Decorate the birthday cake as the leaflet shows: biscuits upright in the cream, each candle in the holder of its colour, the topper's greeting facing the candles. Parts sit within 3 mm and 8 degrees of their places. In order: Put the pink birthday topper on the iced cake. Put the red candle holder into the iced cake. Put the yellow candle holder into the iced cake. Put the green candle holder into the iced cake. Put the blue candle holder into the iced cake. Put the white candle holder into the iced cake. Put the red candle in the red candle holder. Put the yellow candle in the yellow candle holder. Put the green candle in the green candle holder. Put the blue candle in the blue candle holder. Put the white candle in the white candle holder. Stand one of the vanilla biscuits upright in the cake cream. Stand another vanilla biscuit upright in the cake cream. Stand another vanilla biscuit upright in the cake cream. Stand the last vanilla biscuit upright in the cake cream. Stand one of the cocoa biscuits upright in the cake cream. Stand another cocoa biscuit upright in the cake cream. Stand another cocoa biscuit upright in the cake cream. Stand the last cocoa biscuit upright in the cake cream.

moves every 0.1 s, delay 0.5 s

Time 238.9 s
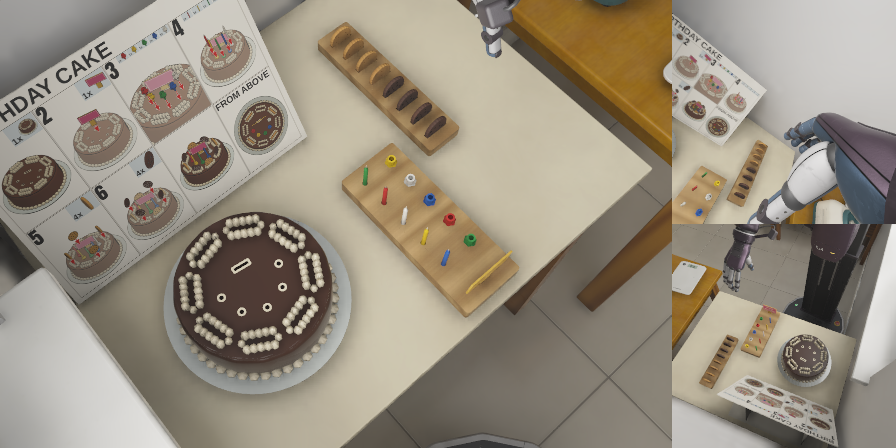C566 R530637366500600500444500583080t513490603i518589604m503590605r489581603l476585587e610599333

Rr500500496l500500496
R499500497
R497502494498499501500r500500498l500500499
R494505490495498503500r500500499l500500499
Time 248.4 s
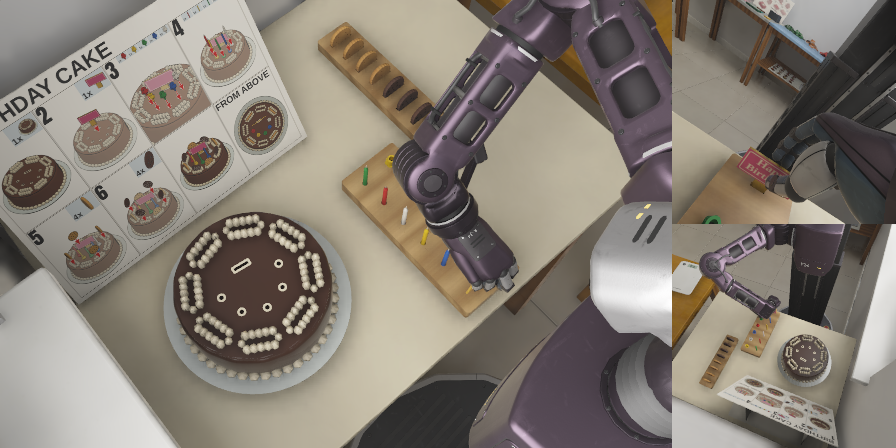C566 R553730335519598502564490424016t513525605i520553605m505554606r492534555l482532550e566650383

Rt500506500i500496500m500494500
hold
Rt500506499i500496500m500494499
Rt500506499i500495500m500494499
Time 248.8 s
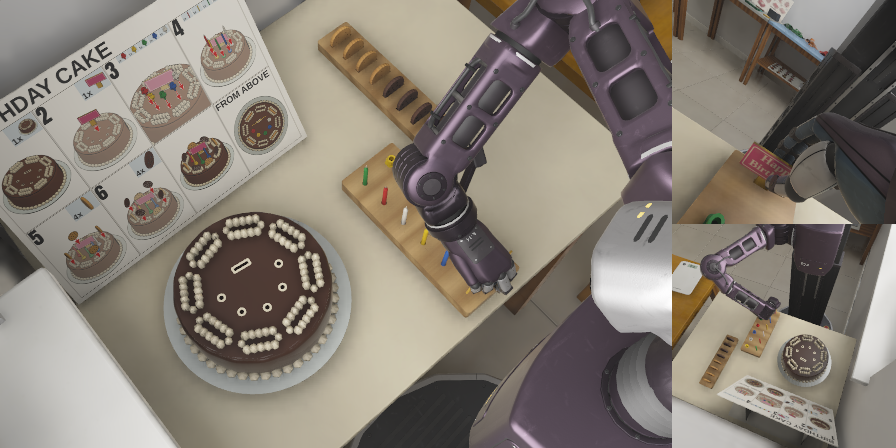C566 R552732335519598502563490423016t513525605i520553605m505554606r492534555l482532550e566651383

Rt500505500m500495500
Ri500495500m500495500
Rt500498500i500495500m500501500
Rt502515493i498493497m499493495r500500499l501501499
Rt504531483i497487493m498486491r500500497l501501498
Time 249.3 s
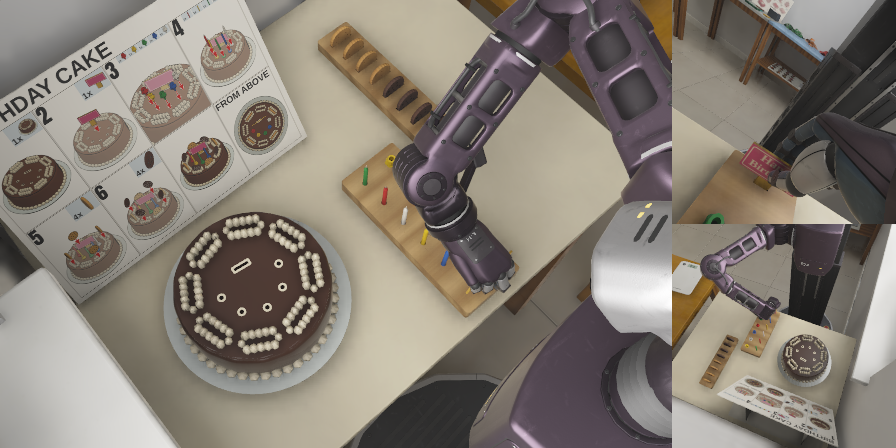C566 R552732335518598502563490423005t513531604i520549605m505547605r492534555l482532550e566651383

Rt507540473i496483489m498480487
Rl500500498
Rt506537475r500500498l500500498
Ri496481489r500500498
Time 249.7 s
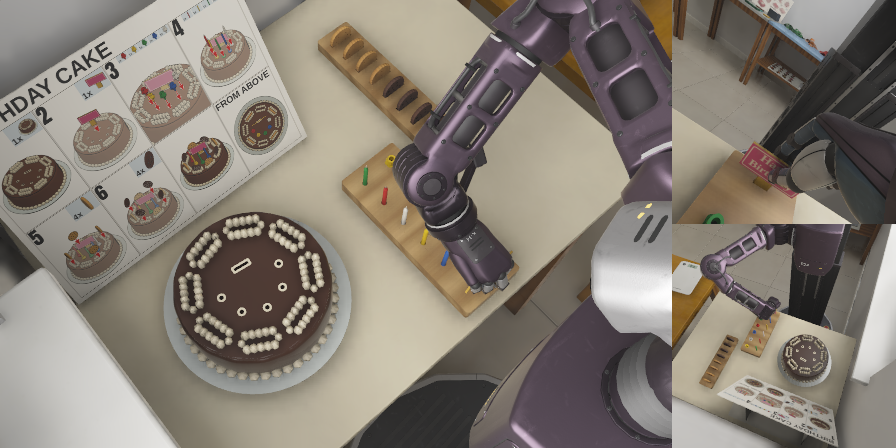C566 R552732335518598502563490423000t513532604i520544606m505545605r492534555l482533550e566651383

Rr500500498l500500498
hold
R500499499r500500498l500501498
R500493499
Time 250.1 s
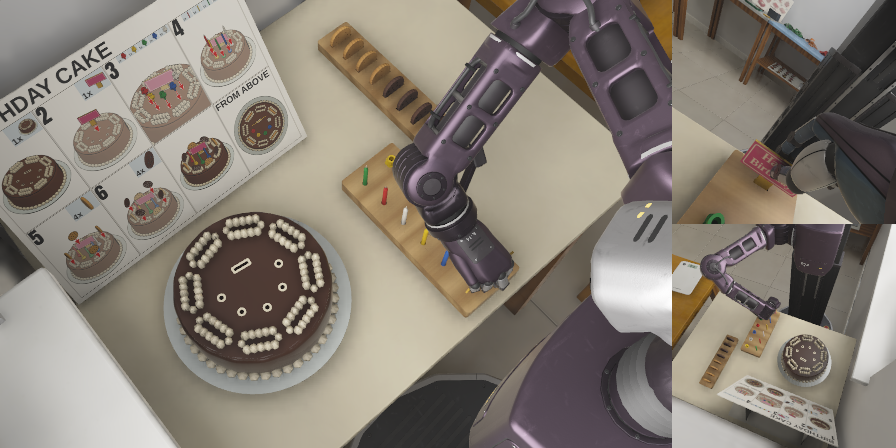C566 R552732335518598502563490423000t513536603i519545605m506544605r492534552l482533547e566651383

R499486499
R495480499m498480487r500501498l500501499
R489478499500502500500
R480478499500511500500
R473480499500521500500
R469482500500528500500t506535476r499501499l500500499
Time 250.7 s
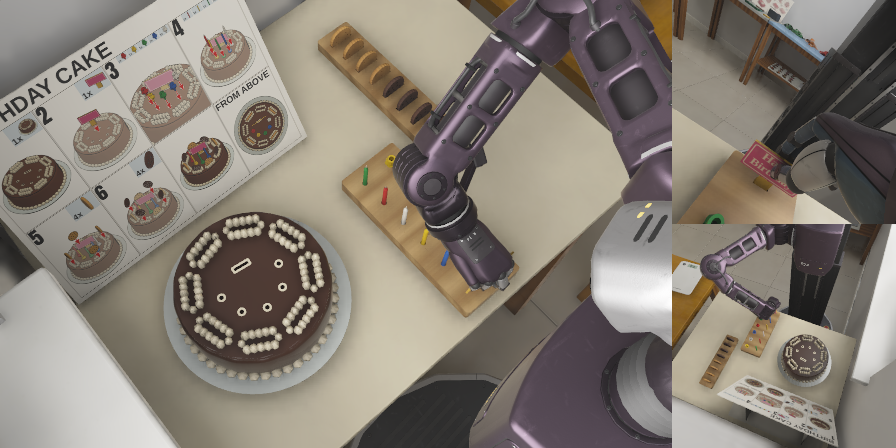C566 R553731335519598502563490423000t513536603i519545605m505544605r492534549l482534544e566650383

R470484500500531500500
R471486500500532500500
R473487499500533500500
R474488499500532500500
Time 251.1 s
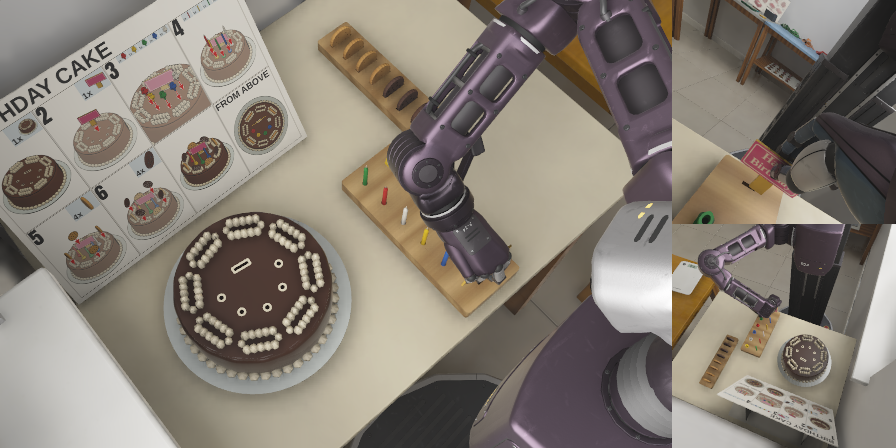C566 R548722335518598501557490419000t513536603i519545605m505544605r492535548l482535543e568645384

R475489499500532500500e516495501
R476489500500532500500e518498501
R477490499500532501500e516497500
R478490499500532501500e516495500
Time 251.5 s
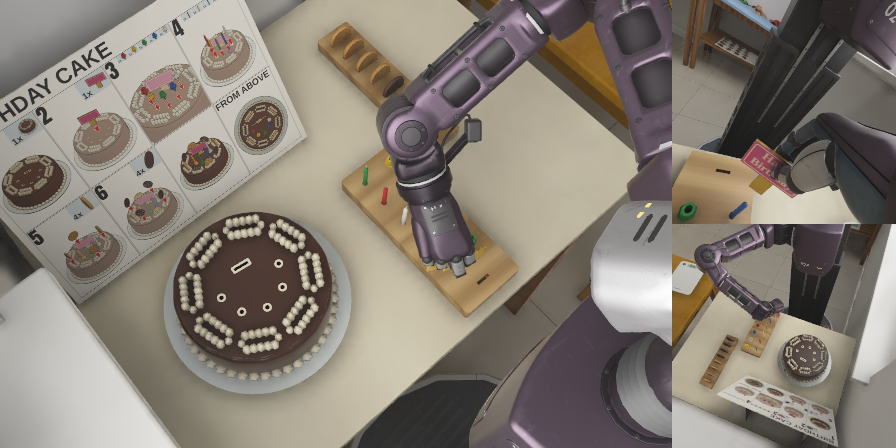C566 R538717335518598495526490404000t513536603i519545605m505544605r491535547l481535543e572644384

R479491499500532501500e511491499
R479490499500532500500
R479490499500532500500
R479491499500532500500e501485498
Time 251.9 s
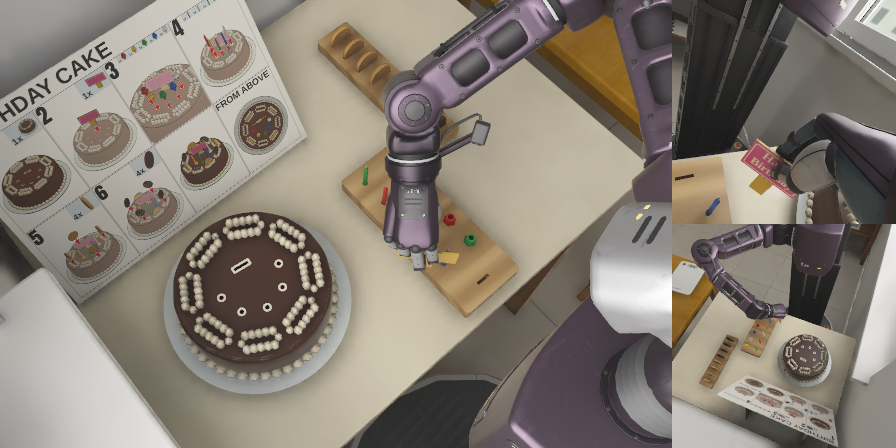C566 R528713335515598488485490402000t513536603i519545605m505544605r491535547l481535542e577643385

R479492499500532501500e498481498
R481493499500529501500e492478497
R484493498500525500500e491483497
R485493497499523499500e498501500
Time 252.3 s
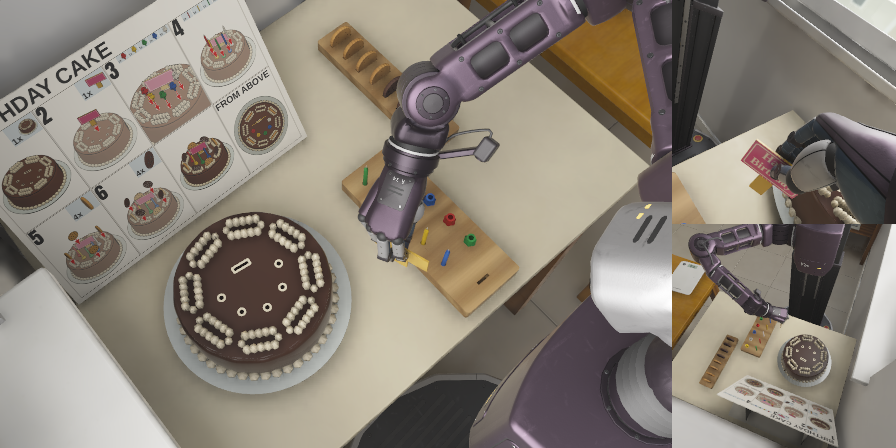C566 R519709334507598483443490419000t513536603i519545605m505544605r491535547l481535542e582639385

R483493497499526500500t505535477r500501500e506525503
R480493499500530500500e504536504
R478492500501533501500
R476492500501534501500
